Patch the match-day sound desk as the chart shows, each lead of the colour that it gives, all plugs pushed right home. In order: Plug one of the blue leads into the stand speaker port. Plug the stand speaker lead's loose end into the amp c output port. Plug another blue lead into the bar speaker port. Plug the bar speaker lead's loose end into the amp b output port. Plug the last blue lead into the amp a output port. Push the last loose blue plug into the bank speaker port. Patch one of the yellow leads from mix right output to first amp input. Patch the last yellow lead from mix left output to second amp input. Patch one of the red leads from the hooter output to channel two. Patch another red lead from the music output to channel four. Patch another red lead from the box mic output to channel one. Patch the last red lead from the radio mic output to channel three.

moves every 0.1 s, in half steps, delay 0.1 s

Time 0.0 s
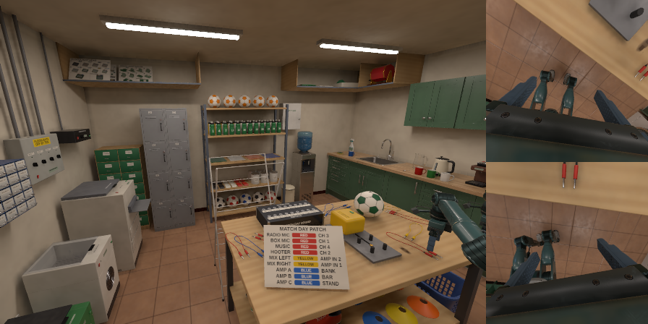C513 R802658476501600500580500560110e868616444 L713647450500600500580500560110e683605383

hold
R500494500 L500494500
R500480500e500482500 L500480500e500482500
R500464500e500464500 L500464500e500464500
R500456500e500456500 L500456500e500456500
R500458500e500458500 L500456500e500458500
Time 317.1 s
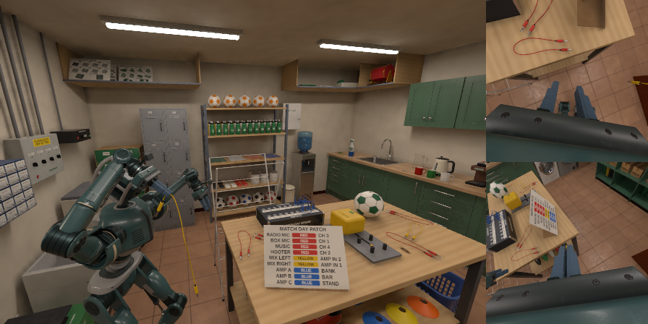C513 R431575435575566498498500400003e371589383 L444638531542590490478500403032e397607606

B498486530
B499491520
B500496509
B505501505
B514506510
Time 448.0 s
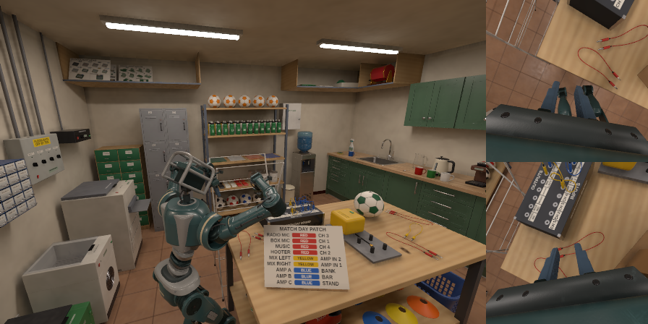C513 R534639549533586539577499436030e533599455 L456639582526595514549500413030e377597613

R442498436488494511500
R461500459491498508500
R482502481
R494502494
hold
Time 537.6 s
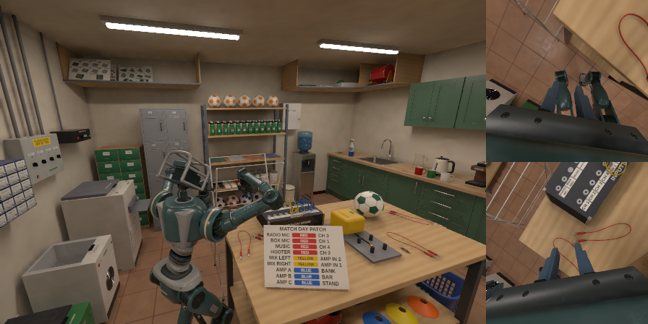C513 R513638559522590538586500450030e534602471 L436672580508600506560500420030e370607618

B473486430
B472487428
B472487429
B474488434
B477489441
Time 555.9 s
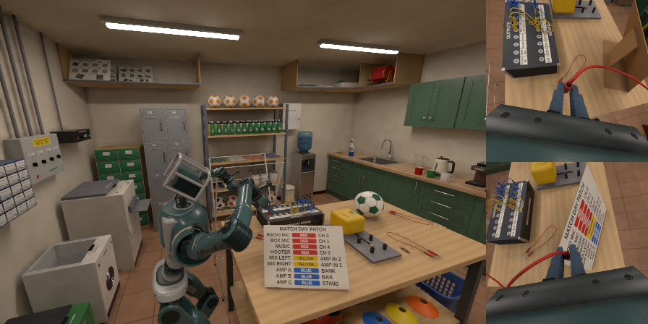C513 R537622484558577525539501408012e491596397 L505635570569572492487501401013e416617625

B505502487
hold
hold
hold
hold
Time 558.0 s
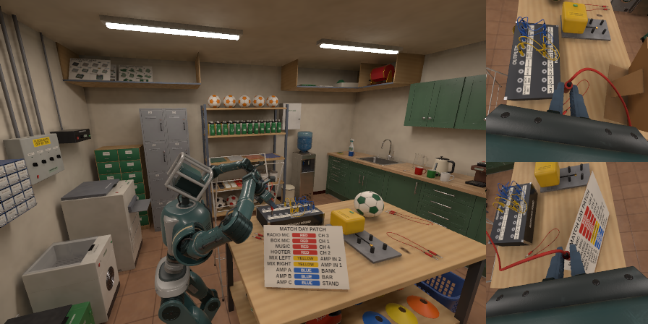C513 R541618495556577529545501411012e496591408 L545622581567574505507501400013e447605613

R547504568501492498500 L575528583501480498500
R552508572501492498500e527494564 L566540586501480498500
R555514575502492501500 L558550586501480498500
R557518575502492499500 L551556588501478498500
R559524574501492498500 L543566588501478498500
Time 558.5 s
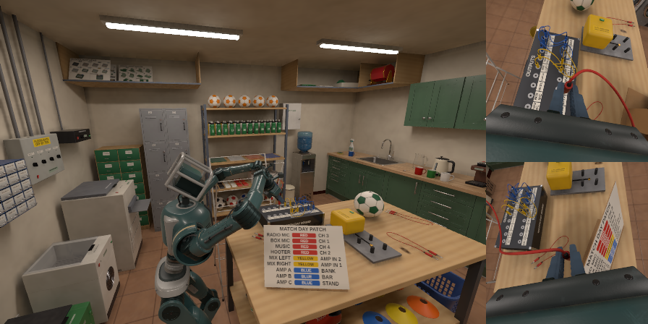C513 R555620514554578533552501414012e504591427 L564632603565574517525500403013e458612609

R561528575501492498500 L537570586502480499500
R563536577502492499500 L531576584502480499500
R565544576502492499500 L525580578501478496500
R566552572501494498500 L519582570501478496500
R565560569501494498500 L515582563501482496500
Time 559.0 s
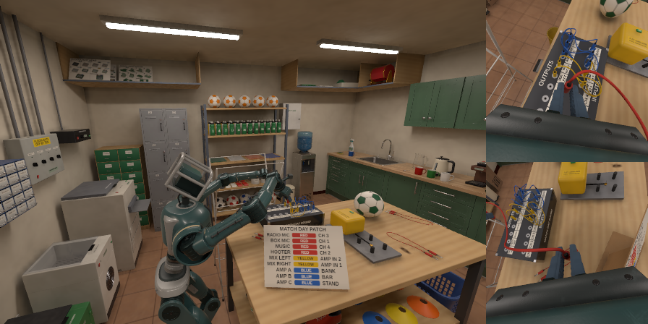C513 R572631535551577537558501419012e512601449 L573653626561573530544500410013e465622607

R561570562 L511578547501488498500
R554574551501498498500 L506572535
R539560537 L503554520
R525542522 L500532508
R512520508 L499512502
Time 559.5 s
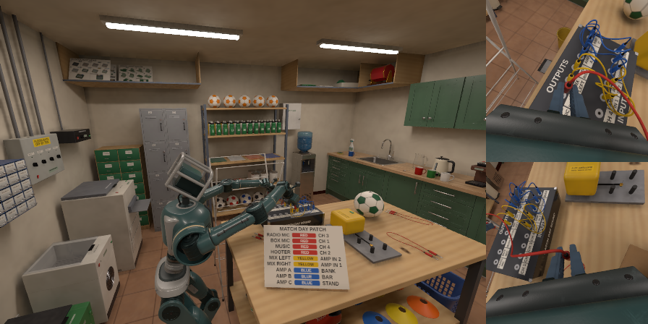C513 R585648549550577539560501420012e515614467 L576671636560572535551500414013e468631606

hold
L501500498
hold
hold
hold
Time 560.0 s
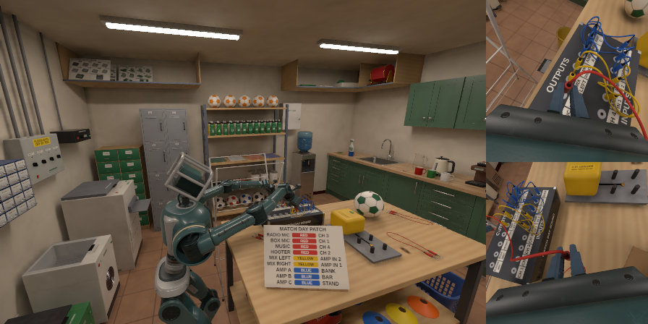C513 R586650550551577539560500420012e515615467 L576672636560572535551500414013e468631606

hold
L499500498
R501498498
hold
hold
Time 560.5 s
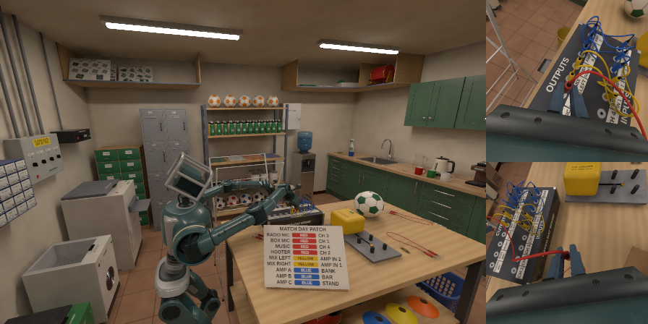C513 R586650550551577539560500420012e515615467 L576672635560572535551500414013e468631606

hold
L499508502502500499500
L498516501e494500505
L498520501501502496500e493500508
L499518502
L499516502501500498500
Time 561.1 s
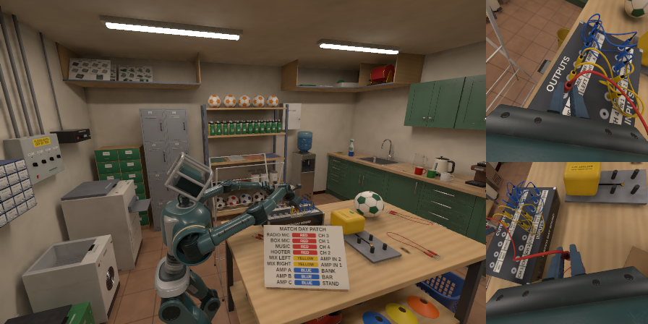C513 R586650550551577539560500420012e515615467 L575675636561571535550500413013e467631607

L500514500
L500514500
L500512500
L500508500
hold
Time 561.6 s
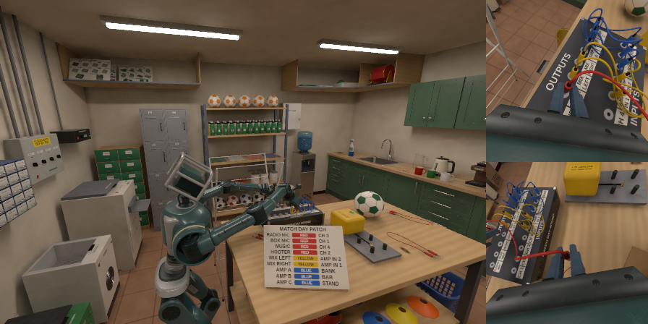C513 R586650550551577539560500420012e515615467 L575679636562570536550500413013e467633607

hold
hold
L500508500
L499516502
L501520502
L503526503
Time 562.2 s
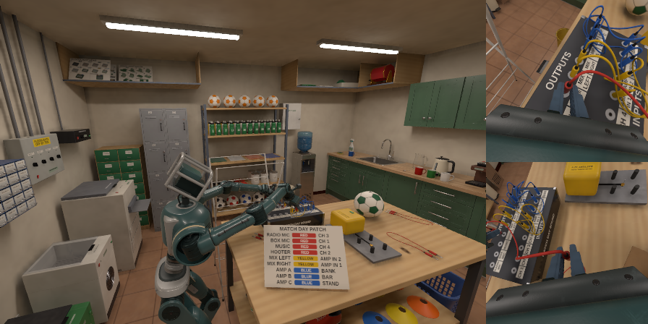C513 R586649550551577539560500420012e515615467 L575681636562570536550500413013e467634607

L505530504
L503528503
L505534506
L505540506
R505506504 L503546505
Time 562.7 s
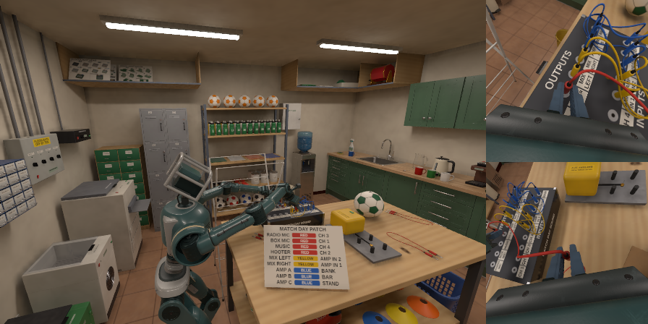C513 R586649549551577539560500420012e515615467 L576682636563569536550500413013e468635607

L503550505
hold
hold
hold
L501540502498500508500
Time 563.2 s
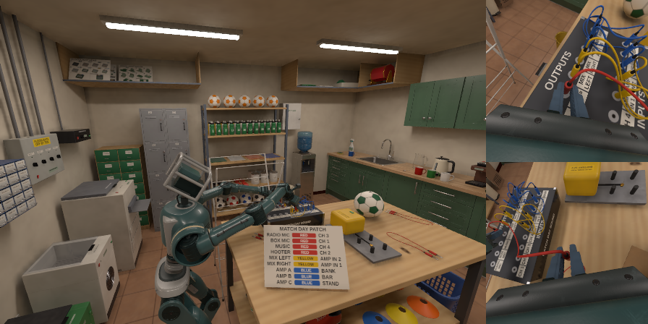C513 R585649549551577539560500420012e515615467 L576683636564567537550500413013e467636607

L499530502
L498518501498500506500
L496508499499500504500
L496506499
hold
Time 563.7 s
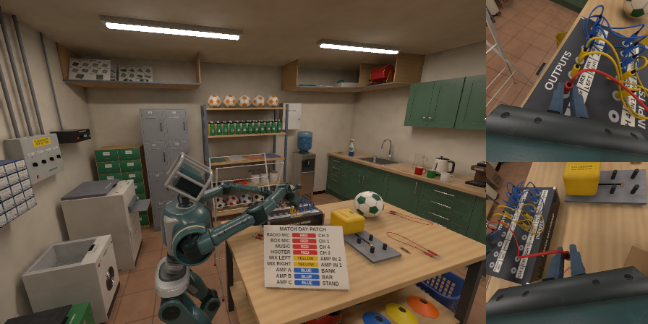C513 R586650550551577539560500420012e515615467 L576683636564567537550500413013e466635608

L498510501
L499516502
L499520502
L501526502
L501532502
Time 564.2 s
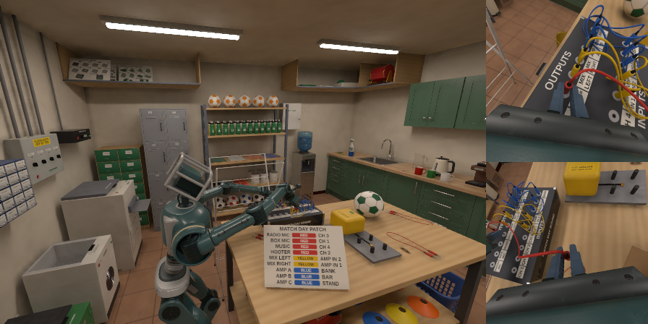C513 R586649549551577539560500420012e515615467 L576683636564567537550500413013e467635608

L501538502
L501542504
L503544505
L503538505
hold
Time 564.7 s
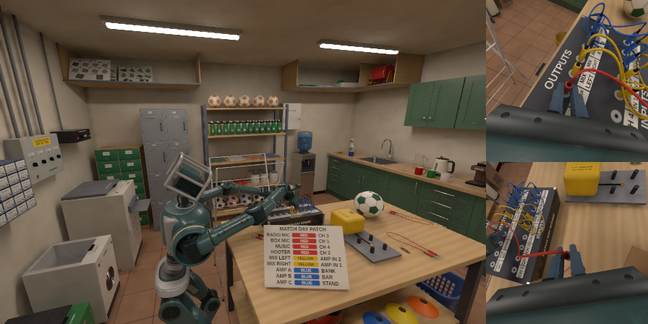C513 R586649549551577539560500420012e515615467 L576685636565566537550500413013e467636607

hold
hold
L501532502
hold
hold
L503532503495500509500
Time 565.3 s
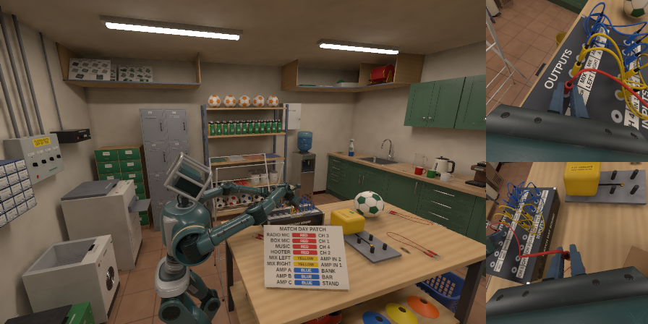C513 R586649549551577539560500420012e515615467 L576685636565566537550500413013e467636608

hold
L505534506495500509500
L505534506495500511500
L505536506
hold
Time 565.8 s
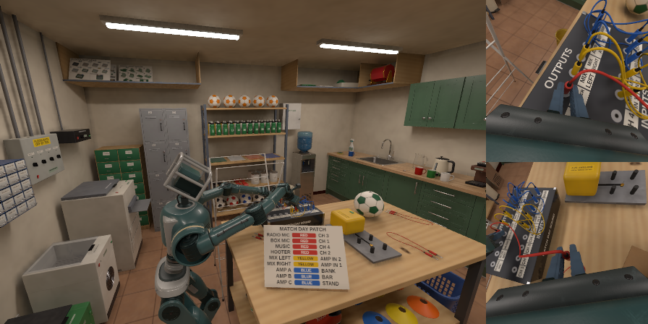C513 R586649549551577539560500420012e515615467 L576685636562569536550500413013e468637606

L505536506498500508500
hold
hold
L505532506
L505530506496500507500
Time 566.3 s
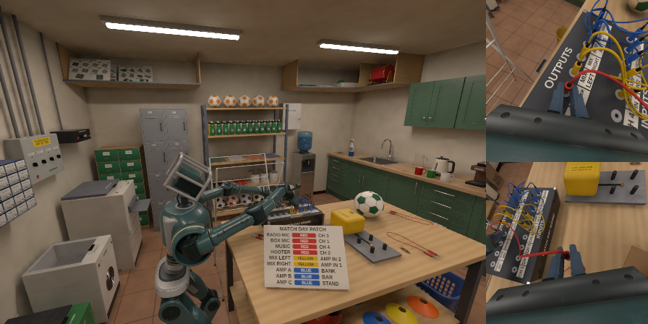C513 R586649549551577539560500420012e515615467 L576685636562570535550500413013e469637606

hold
L505530506499500502500
L503530505502498499500
L503530505503498497500
L501528504503500497500
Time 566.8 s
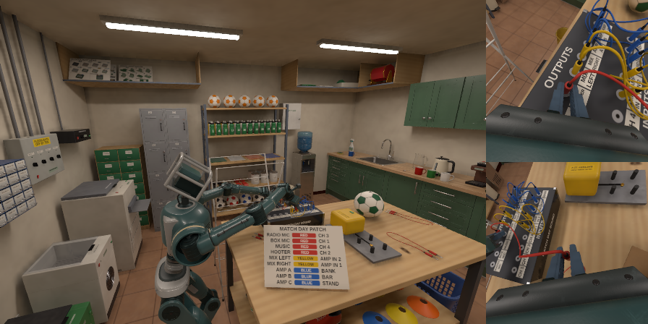C513 R586649549551577539560500420012e515615467 L576686636563568537550500414013e468637607

L501528502503500497500
hold
hold
hold
L499516502
L498506501499500504514
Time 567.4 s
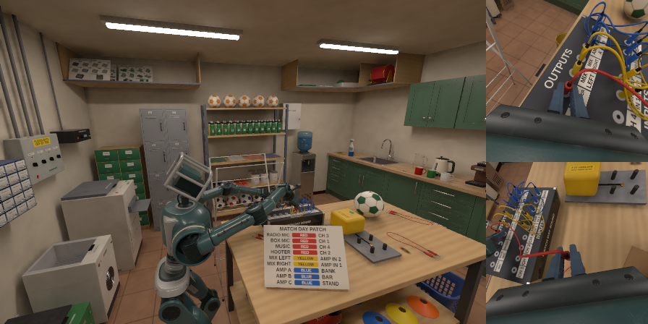C513 R586649549551577539560500420012e515615467 L576686636565566538550500414013e467636608

L498502501
hold
hold
L499498498
L495488496
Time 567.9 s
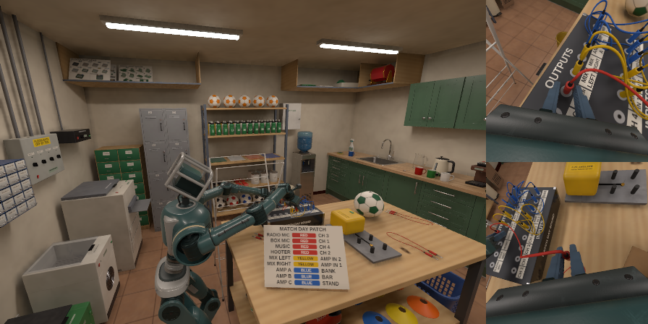C513 R586650550551577539560500420012e515615467 L576686636564567538550500414027e466636608

L489474495
L480452490
L472434483
L468426480499502502500
L466424475499502504503
